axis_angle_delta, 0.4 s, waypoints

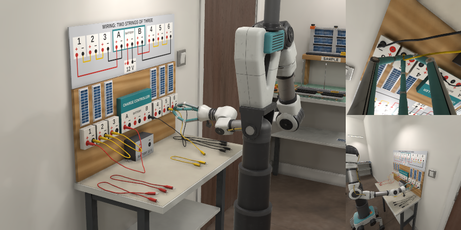R 618 -471 965, 100 0 -3, 0 100 0, 2, tips 0 -8 199, 7 5 199, -5 2 198. Base. Camera -626 1630 1631, 49 -83 -27, -86 -51 0

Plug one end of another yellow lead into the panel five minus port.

position: 1.8 0.0 0.3; rotation: -0.57 -0.81 0.16 0.1; gripper: 0.0; thumb: 0.0 0.7 -0.2; index: -1.0 -0.7 -0.4; middle: 0.6 -0.4 -0.2
base: 0.0 0.0 0.0
